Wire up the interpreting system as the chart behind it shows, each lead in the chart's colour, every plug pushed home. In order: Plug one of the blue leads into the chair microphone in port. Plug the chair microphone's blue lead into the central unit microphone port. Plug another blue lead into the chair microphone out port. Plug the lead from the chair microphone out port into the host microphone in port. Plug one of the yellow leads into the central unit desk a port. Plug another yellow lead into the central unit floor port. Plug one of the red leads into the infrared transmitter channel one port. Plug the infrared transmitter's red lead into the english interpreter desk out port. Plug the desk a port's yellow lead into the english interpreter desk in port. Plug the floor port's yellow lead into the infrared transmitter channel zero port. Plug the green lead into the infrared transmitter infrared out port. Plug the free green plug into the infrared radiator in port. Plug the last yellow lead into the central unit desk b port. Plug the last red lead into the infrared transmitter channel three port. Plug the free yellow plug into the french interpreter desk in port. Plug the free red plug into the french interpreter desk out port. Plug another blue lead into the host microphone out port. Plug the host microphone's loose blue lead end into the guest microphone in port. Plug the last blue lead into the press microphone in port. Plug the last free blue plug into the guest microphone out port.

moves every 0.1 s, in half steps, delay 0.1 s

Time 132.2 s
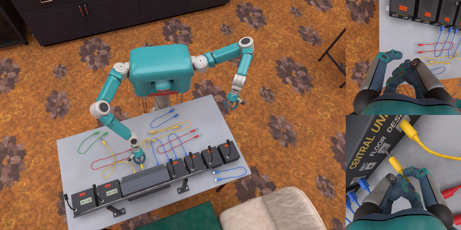C562 R453909367518584448474555579000t500517596i507500621m500484570r493500621e399815422 L601845441488590459473457414000t500483597i512500623m500516570r488500623e628796533

hold
hold
hold
hold
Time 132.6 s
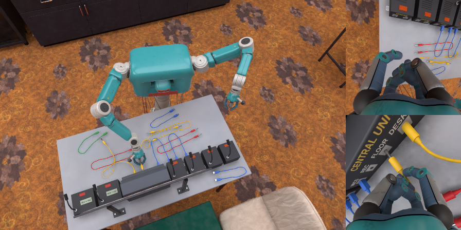C562 R454909366517584448474555579000t500517596i507500621m500484570r493500621e400815422 L601845441488590459473457414000t500483597i512500623m500516570r488500623e628796533

hold
hold
R500498502
hold
R500498502
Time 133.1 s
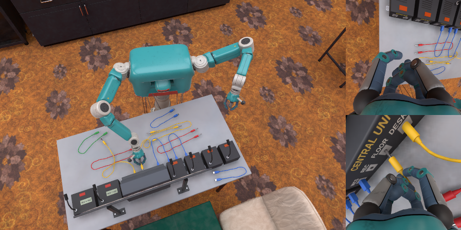C562 R454909366518584448474555579000t500517596i507500621m500484570r493500621e400815421 L601845441488590459473457414000t500483596i512500623m500516570r488500623e628796533

hold
hold
R503498492
R506498483 Lm500500506
R509496477
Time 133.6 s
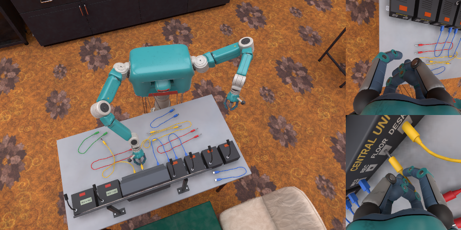C562 R454910365517584448474555580000t500517596i507500621m500484570r493500621e400815421 L601844441488590459473457414000t500483597i512500623m500516570r488500623e628796533

R510494473
R509496475t500506489
R509494475
R510494471r507500496
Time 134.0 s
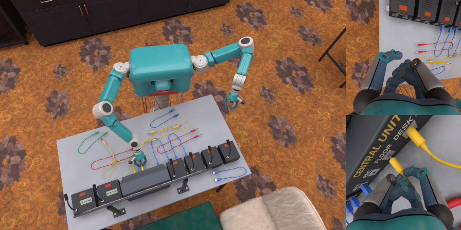C562 R455910362517584449474554580000t500517596i508500620m500484570r494500620e403816421 L600844442488590459473457414000t500483596i512500623m500516570r488500623e628796533

R510496471r508500496e523502495
R510496473e521500497
R509494475e519502496
R510494473
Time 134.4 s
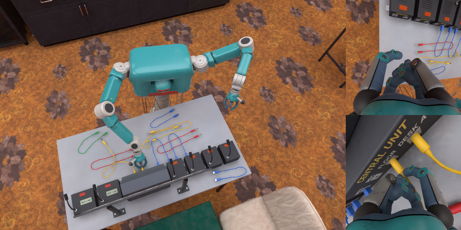C562 R456910360517584449474554580000t500517596i508500620m500484570r494500619e406816420 L600844442488590459473457414000t500483597i512500623m500516570r488500623e628796533

R509494475
R507494481
R504494488
R503494496
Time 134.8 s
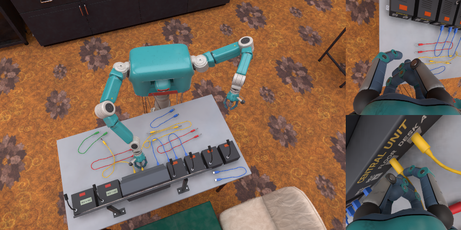C562 R456910360517584449474553580000t500517596i509500620m500484570r494500619e406815420 L600844442488590459473457414000t500483596i512500623m500515570r488500623e628796533

R500494502
R500496502
hold
hold
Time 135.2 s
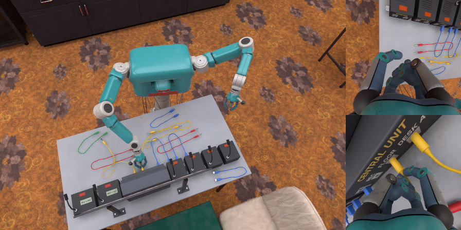C562 R456909360517584448474555580000t500517596i508500621m500484570r493500620e404815420 L601844441488590459473457414000t500483596i512500623m500516570r488500623e628796533

Ri504500499r493500501
Ri507500500r493500500
hold
Rt500506489i507500500r494500501
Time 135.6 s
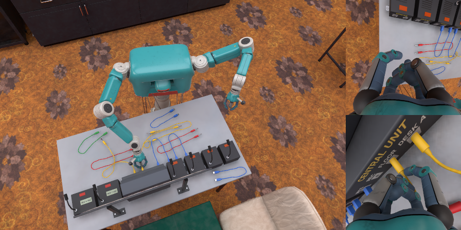C562 R456909360518584448474555579000t500517596i512500620m500484570r489500620e404815420 L601844441488590459473457414000t500483596i512500623m500516570r488500623e628796533

Ri501500502r498500502
Ri497500502r501500502
Ri495500501r503500501
Ri497500501r502500501
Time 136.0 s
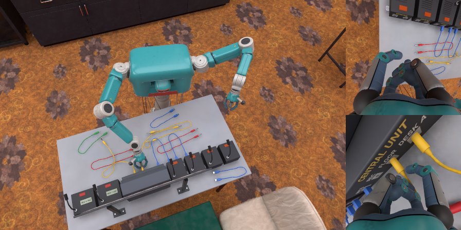C562 R456909360518584448474555579000t500517596i514500622m500484570r486500622e404815420 L601844441488590459473457414000t500483596i512500623m500516570r488500623e628796533

hold
Rr501500501
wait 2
R497472510
R491446519500496500500
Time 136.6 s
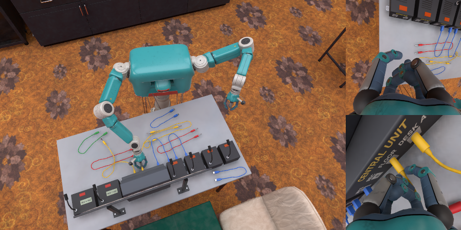C562 R456909360517584448473555580000t500517596i512500623m500484570r488500623e404815420 L601845441488590459473457414000t500483596i512500623m500516570r488500623e628796533

R489436523500476500500e472438516
R487444522502454500500e467442520
R488458516502452500500e477454517
R488474513502460500500e492466511
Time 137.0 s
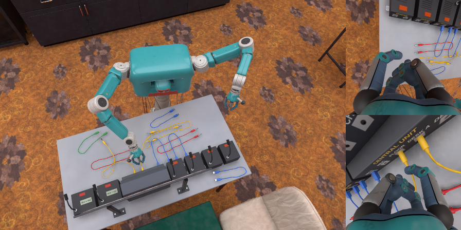C562 R453897365528584454457554572000t500517596i512500623m500484570r489500623e398805424 L601844441488590459473457414000t500483596i512500623m500516570r488500623e628796533

R491480509502466500500e483486510
R491480507500468500500e454516512
R489484509500464500500e433542515
R480486511500456502500e421570519
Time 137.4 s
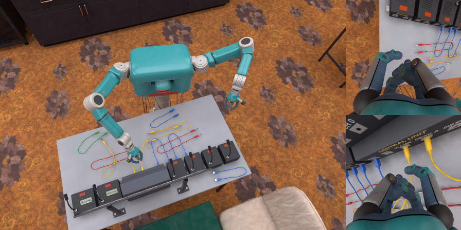C562 R452893367539584463440553559000t500517596i512500623m500484570r489500623e393802426 L601845441488590459473457414000t500483597i512500623m500516570r488500623e628796533

R476484513500448502500e424578524
R470486514500442500500e440582522
R464494513500432500500e463578517 Le500500500
R458504512500424502500e487566506
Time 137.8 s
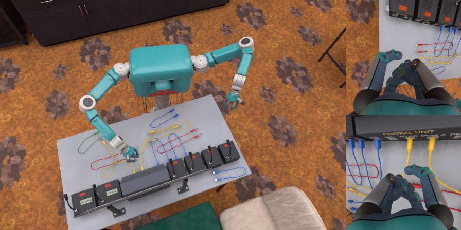C562 R446891370549585481421552532000t500517596i512500623m500484570r489500623e377817431 L601845441488590459473457414000t500483596i512500623m500516570r488500623e628796533

R460510511498420502500e511548493
R462518513498420502500
R458528514498432502500
R453538518500450502500
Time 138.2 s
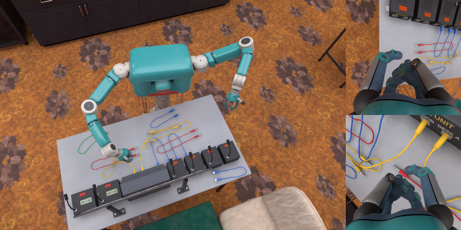C562 R437895373550586509415551484000t500517596i512500623m500484570r489500623e378828430 L601844441488590459473457414000t500483596i512500623m500516570r488500623e628796533

R455536516500472500500
R466530514
R481516507
hold
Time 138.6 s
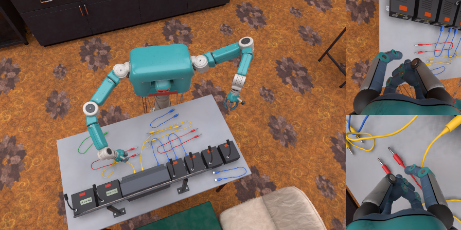C562 R429902376548586518420551469000t500517596i512500623m500484570r489500623e379834431 L601844441488590459473457414000t500483596i512500623m500516570r488500623e628796533

hold
R502500502
R511514510500498502500
R520528517
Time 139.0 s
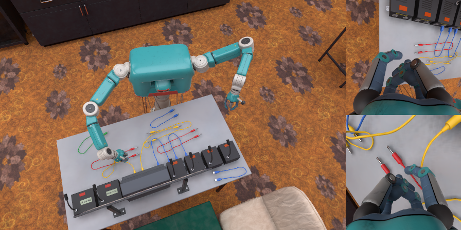C562 R429903376547586518419550469000t500517596i512500623m500484569r489500623e379834431 L601844441488590459473457414000t500483596i512500623m500516570r488500623e628796533

R524538519500498502500
R520542517500498502500
R511538510
R503530505
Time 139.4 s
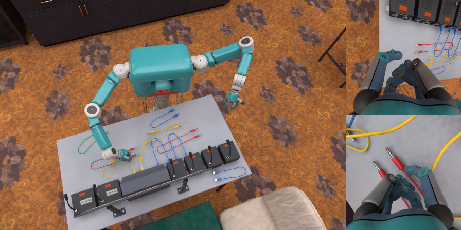C562 R433912379545587519419549468000t500517596i512500623m500484570r489500623e380838431 L601845441488590459473457414000t500483596i512500623m500516569r488500623e628796533

R500516502
hold
Ri500500501r499500500
hold
Ri492500498r509500497
Ri486500492r514500492
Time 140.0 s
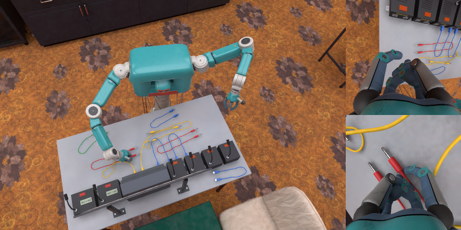C562 R433915379546587519419549468000t500517596i511500623m500484569r488500623e381840431 L601844441488590459473457414000t500483596i512500623m500516570r488500623e628796533

hold
hold
Ri491500494r509500494
hold
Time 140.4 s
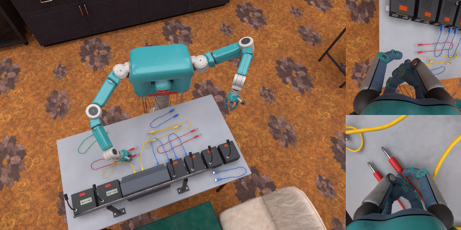C562 R433915380546587519419549468000t500517596i508500621m500484570r493500621e381841431 L601845441488590459473457414000t500483596i512500623m500516569r488500623e628796533

Ri491500495
hold
Rr509500495
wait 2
R497472494
R494448485500504500500
R494436481500526500500
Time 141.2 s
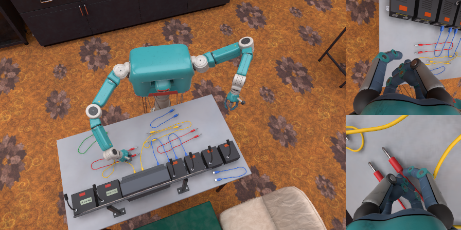C562 R433914379545587519419549468000t500517596i508500621m500484570r493500621e381840430 L601845441488590459473457414000t500483596i512500623m500516570r488500623e628796533

R500440486500550500500
R507446491500568498500e452446524
R515456496500576498500e459446523
R520462499500576500500
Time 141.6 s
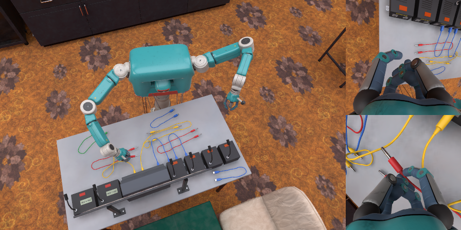C562 R433901375549587503413550495000t500517596i508500621m500484570r493500621e374830433 L601844441488590459473457414000t500483596i512500623m500516569r488500623e628796533

R524468501500572500500
R524472501500564498500e504440499
R524478501500558498500e515446492
R524480501500554500500
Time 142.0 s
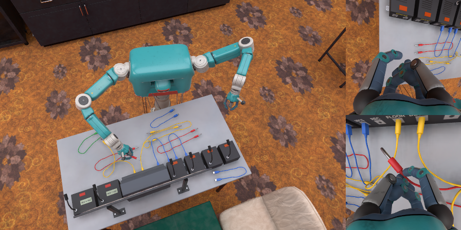C562 R438895374545586478423550539000t500517596i508500621m500484570r493500621e370818436 L601844441488590459473457414000t500483596i512500623m500516570r488500623e628796533

R524484503500552500500e517476490
R526482502500554500500e514500490
R526482502500556500500e514522488
R535480493498556500500e529528478
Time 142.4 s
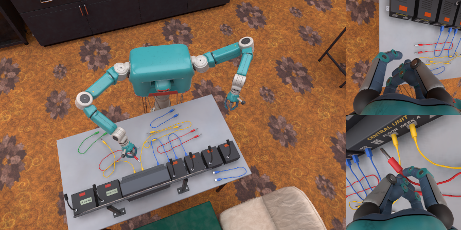C562 R443891374533586462444551565000t500517596i508500621m500484570r493500621e374813434 L601844441488590459473457414000t500483596i512500623m500516569r488500623e628796533

R547478482498552500500e547522468
R544484470500536500500e551512469
R531498462500516500500e546512474
R516506472e530508484
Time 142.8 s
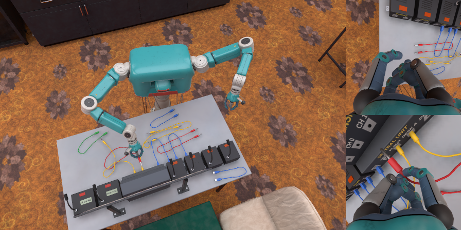C562 R452888370518586452470551580000t500517596i508500621m500484570r493500621e382817428 L601844441488590459473457414000t500483596i512500623m500516570r488500623e628796533

Re513502494
hold
hold
hold
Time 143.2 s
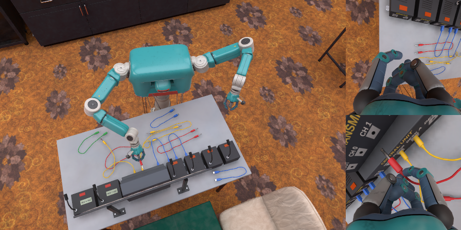C562 R454889367517586452471551581000t500517596i508500621m500484570r493500621e386818426 L601845441488591459473458413000t500483596i512500623m500516570r488500623e628797533

hold
R504498484500506500500
R509500467502512500500
R511500465502510500500
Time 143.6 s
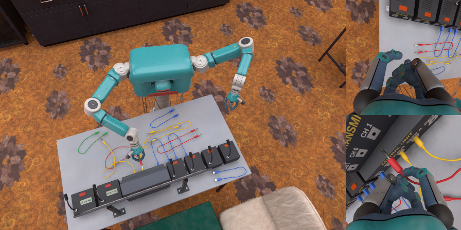C562 R454889365516586451473551581000t500517596i508500621m500484570r493500621e387818426 L601844441488590459473457414000t500483596i512500623m500516569r488500623e628797533

R510500471
R504498484
hold
hold
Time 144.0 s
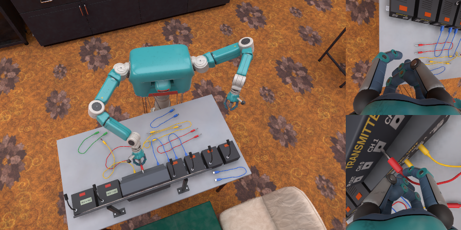C562 R456889359514586452476550583000t500517596i508500621m500484570r493500621e392820424 L601845441488590459473457414000t500483596i512500623m500516570r488500623e628797533

hold
R502498502498502500500
R504498501
R505498497
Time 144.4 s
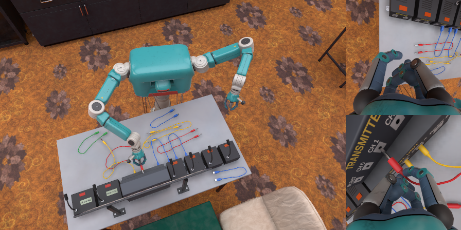C562 R456889359514586451477551583000t500517596i508500621m500484570r493500621e392820424 L601845441488590459473457414000t500483596i512500623m500516569r488500623e628797533

R503498494
R503498494
R501498492
R501496492
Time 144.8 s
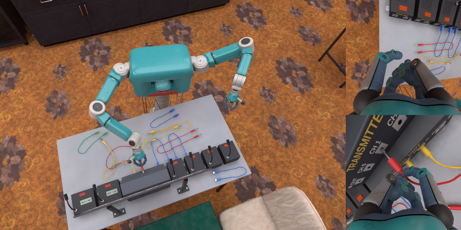C562 R457890358514586451477551583000t500517596i508500621m500484570r493500621e393820423 L601845441488590459473457414000t500483596i512500623m500516570r488500623e628797533

R503496494
hold
hold
hold
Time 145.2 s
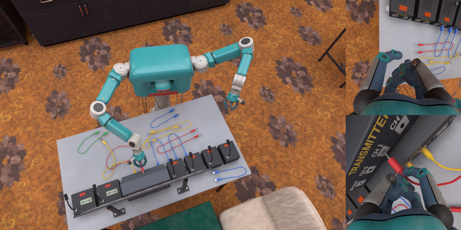C562 R457890356514586451477551583000t500517596i508500621m500484570r493500621e394820423 L601845441488590459473457414000t500483596i512500623m500516569r488500623e628797533

R503496490
R507496481
R509496477
R509496475
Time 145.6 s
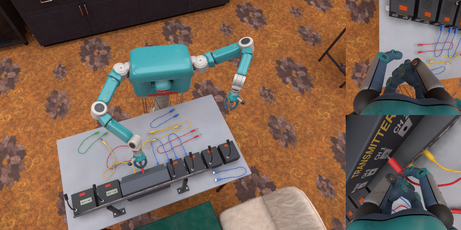C562 R458889354514586451477551583000t500517596i508500621m500484569r493500621e395821422 L601844441488590459473457414000t500483596i512500623m500516569r488500623e628797533

R509496477
R509496475
R510498473
R509496475
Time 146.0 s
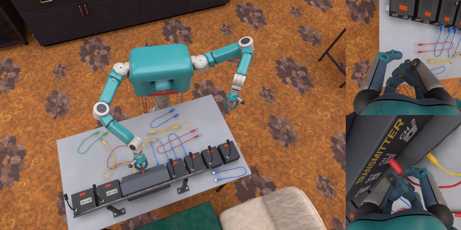C562 R459890351513586451477550583000t500517596i508500621m500484570r493500620e399822421 L601844442488590459473457414000t500483596i512500623m500516569r488500623e628797533

R509496475
R510496473
R510496471
R508496473
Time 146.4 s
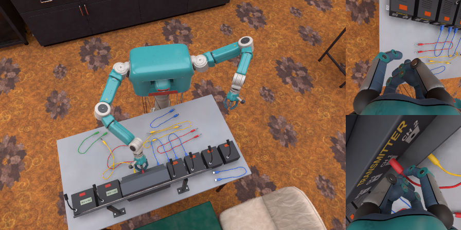C562 R459890350513587452476549584000t500517596i509500621m500484570r494500619e401823421 L600844442488590459473457414000t500483596i512500623m500516569r488500623e628797533

R505494478
R504494486
R501496494
R500496500
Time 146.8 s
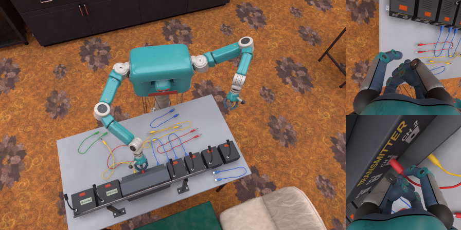C562 R459890350514587452477550583000t500517596i509500621m500484569r494500619e400823421 L601844442488590459473457414000t500483596i512500623m500516569r488500623e628797533

R500496500
hold
Rr509500495
hold
Ri504500500r493500501
Ri507500500r493500500
hold
